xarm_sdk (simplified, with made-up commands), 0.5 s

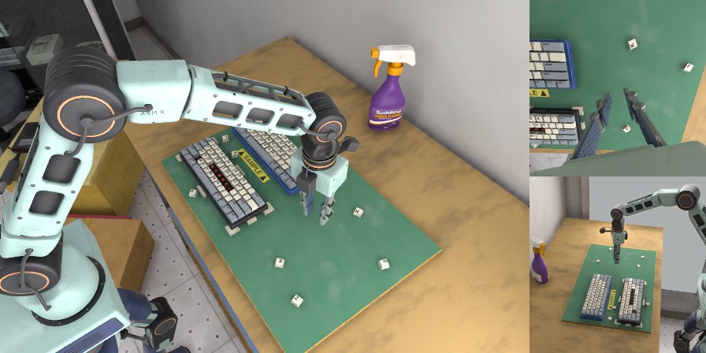R 553 -151 1047, 0 1 -100, 28 -96 -1, 30. Base. Camera 243 -511 1754, 30 56 -77, 83 -55 -8
arm.set_servo_cartesian([553.3, -150.8, 1046.6, -179.5, -0.4, 16.0])
arm.set_gripper_position(185)
base.move(0.0, 0.0, 0.0)

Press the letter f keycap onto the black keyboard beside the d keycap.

arm.set_servo_cartesian([597.0, -280.8, 1033.7, -179.6, -0.3, -13.4])
base.move(-0.1, 0.0, 0.0)
